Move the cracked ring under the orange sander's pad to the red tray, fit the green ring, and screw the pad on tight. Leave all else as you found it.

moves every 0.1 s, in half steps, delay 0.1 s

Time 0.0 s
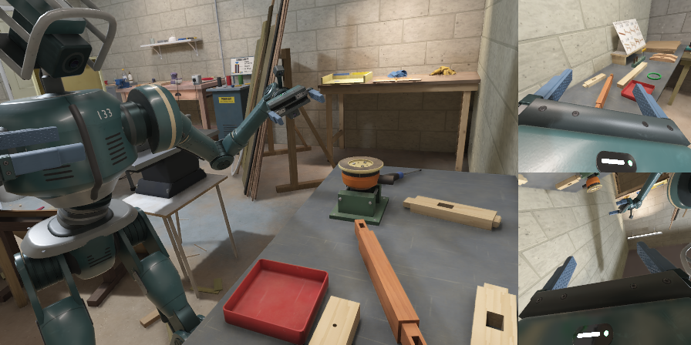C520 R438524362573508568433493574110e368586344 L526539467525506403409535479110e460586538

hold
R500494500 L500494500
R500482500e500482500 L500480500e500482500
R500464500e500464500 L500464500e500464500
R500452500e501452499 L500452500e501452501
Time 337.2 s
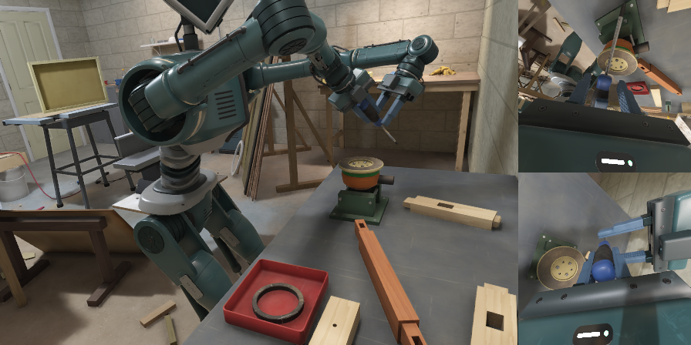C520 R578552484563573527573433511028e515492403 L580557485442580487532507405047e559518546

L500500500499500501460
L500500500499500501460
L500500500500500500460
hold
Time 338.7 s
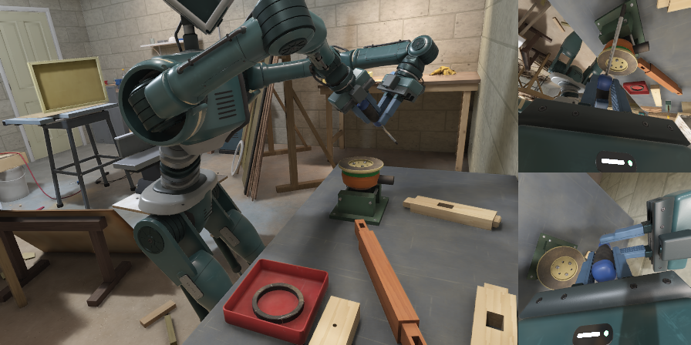C520 R578552484563573526573433512039e515492403 L580557485442580487532507405025e559518546

hold
hold
hold
R492490497
R476474490
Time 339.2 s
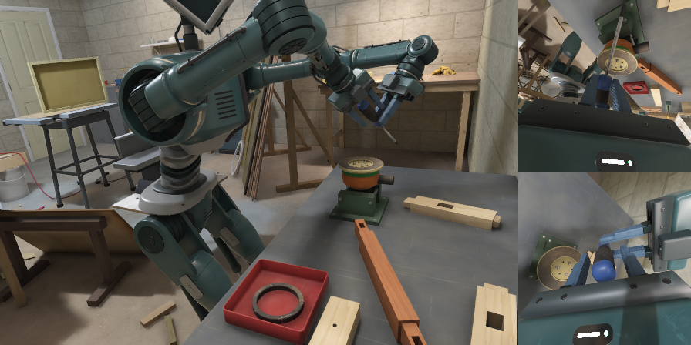C520 R578551484563573526573433512056e514491403 L580557485442580487532507405025e559518546

R460456483
R449442477e462460468
R452442477e462460470 L506510508501500496500
R463456483e469472477 L517526520506500489500
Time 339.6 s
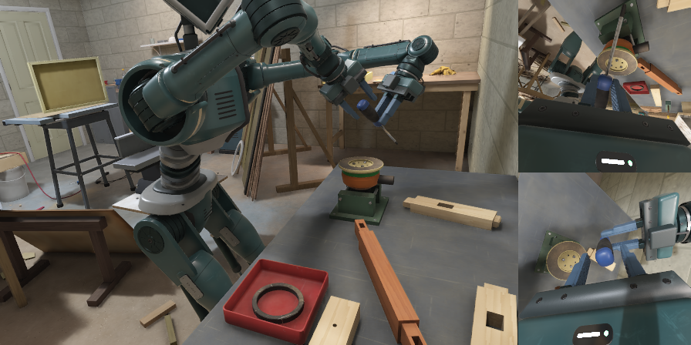C520 R569542480563573527573433511056e507484397 L580557485442580487532507405025e559518546

R477476492 L531548537510498479500
L544566549513498470500e497500531
L552576558514498466500
L555578561515498465500
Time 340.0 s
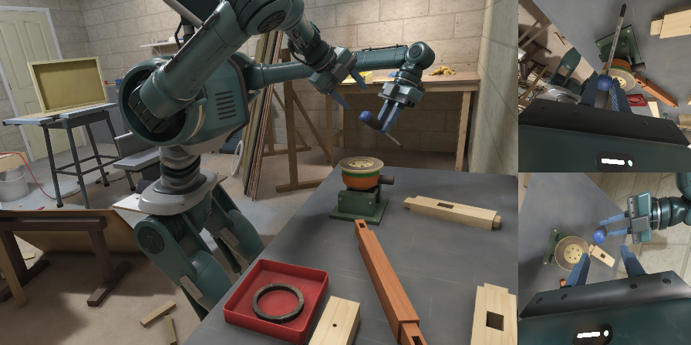C520 R565537478563573527573433511056e505482395 L587568494456590492534509406025e558519552

L554580562517496463500
R500500500 L555578564515496462500
L555576561514498463500
L555576561515498465500e493510527
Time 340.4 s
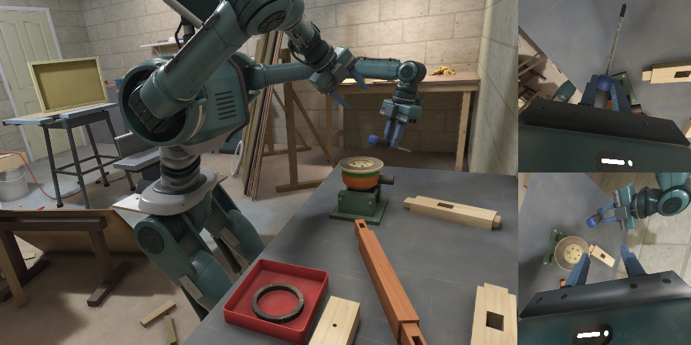C520 R565537478563573527573433511056e505482395 L599584506481598502539509408025e557523560

L554578559515498465500
L550582558515498467500
L540582548511498475500
L527576532506500486500
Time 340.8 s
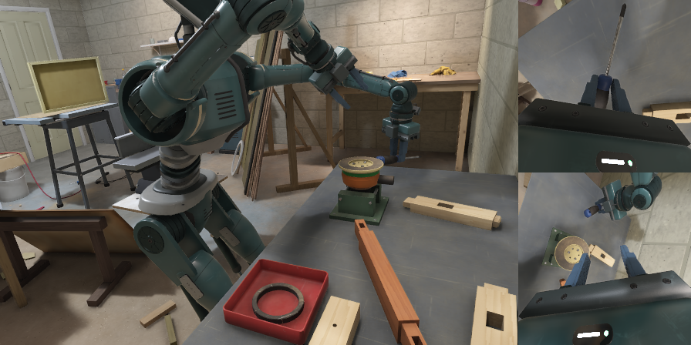C520 R565537478563573527573433511056e505482395 L609601518504599512542509410025e555528563

L516560518503500494500
L507540507
L501524501
L499518501
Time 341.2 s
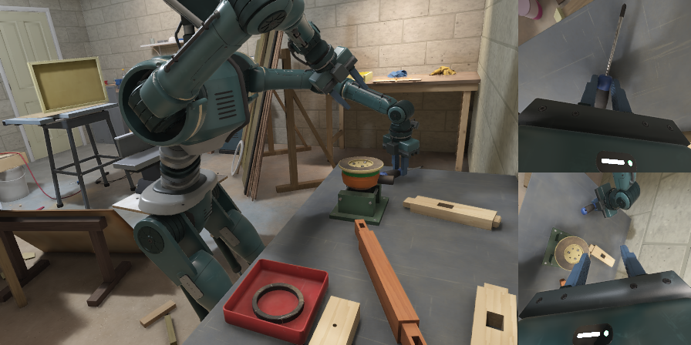C520 R565537478563573527573433511056e505482395 L612612521509599514543509410025e555532562

L500512500
L500506500
hold
hold
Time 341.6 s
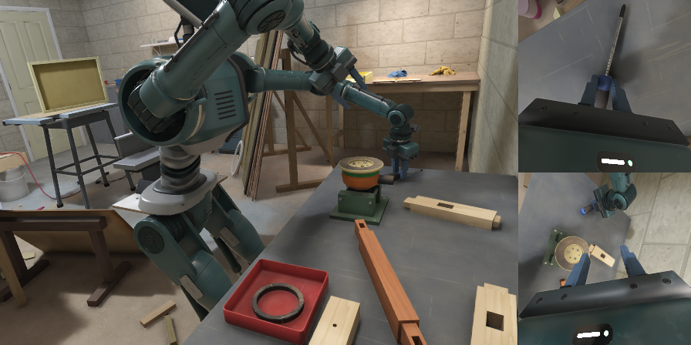C520 R565537478563573527573433511056e505482395 L612615522508599514542509410025e555533561

L500500500500500500500
hold
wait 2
L500500500500500500511
hold
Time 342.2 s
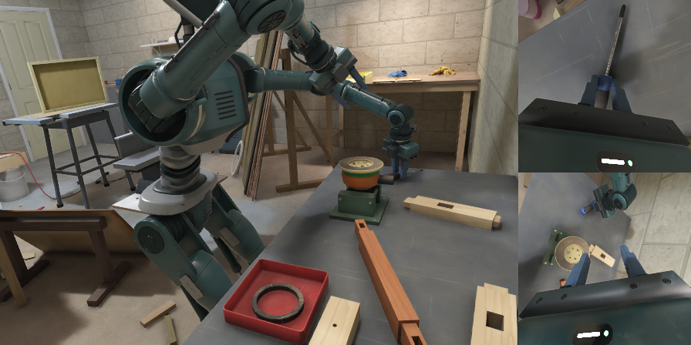C520 R565537478563573527573433511056e505482395 L612615522509599514542509410030e555533561

hold
hold
L500494497500500500514
L497476494
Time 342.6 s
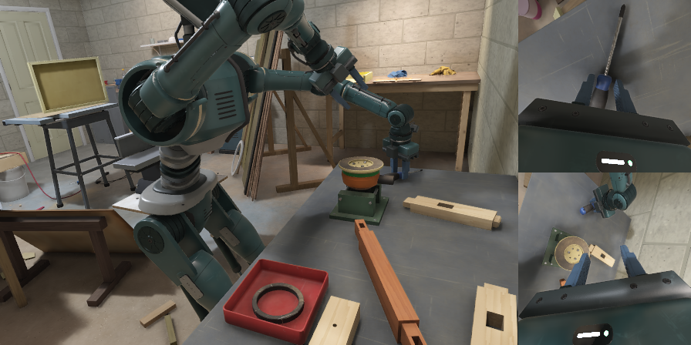C520 R565537478563573527573433511056e505482395 L612614522508599514542509410044e555533561

L492452494499500499500
L482430499
L470420501
L462422507
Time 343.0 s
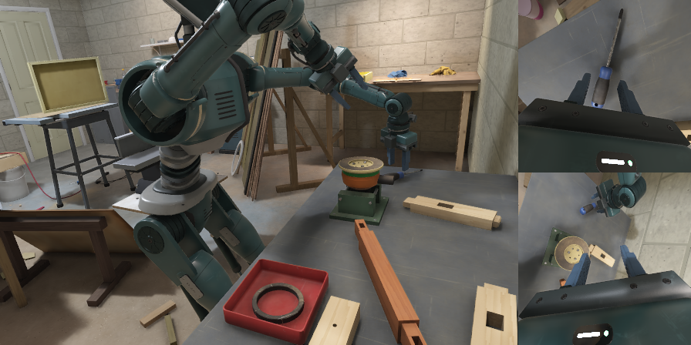C520 R565537478563573527573433511056e505482395 L609601521509599513542508410049e554527567

L463434509e486464537
L472452509e487474527
L483472506e494482511
L492490503e497492506
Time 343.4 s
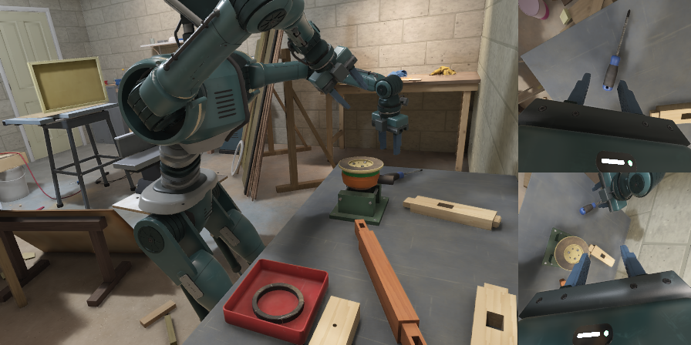C520 R565537478563573527573433512056e505482395 L603591523509599514542508410049e551521573

Le500496500
L500500500
hold
hold
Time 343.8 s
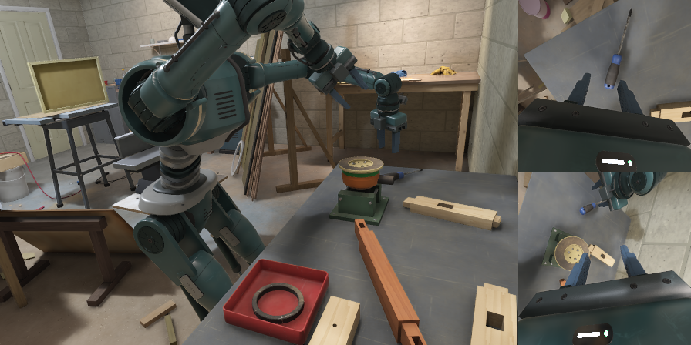C520 R565537478563573527573433511056e505482395 L602590523509599514542509410049e551521573

hold
hold
hold
hold
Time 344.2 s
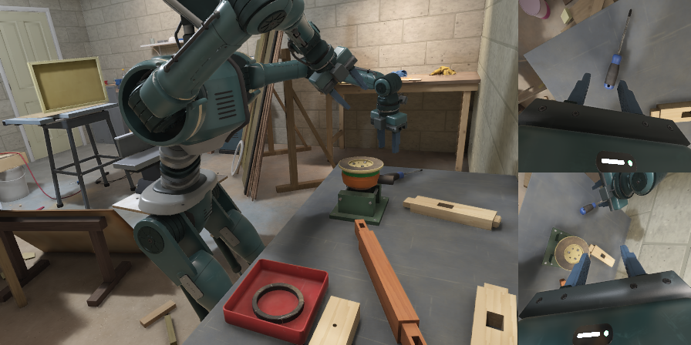C520 R565537478563573527573433511056e505482395 L602590523509599514542509410049e551521573

hold
hold
hold
hold
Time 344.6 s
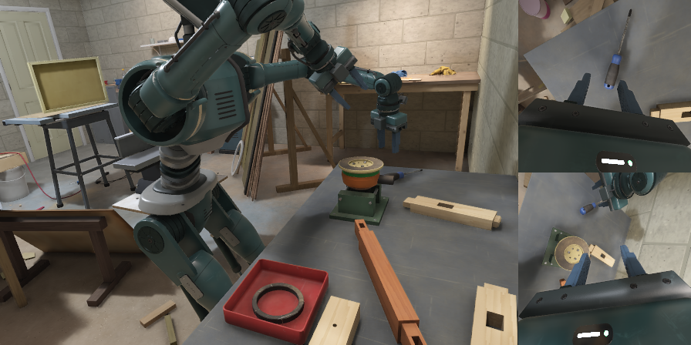C520 R565537478563573527573433511056e505482395 L602590523509599514542509410049e551521573

done
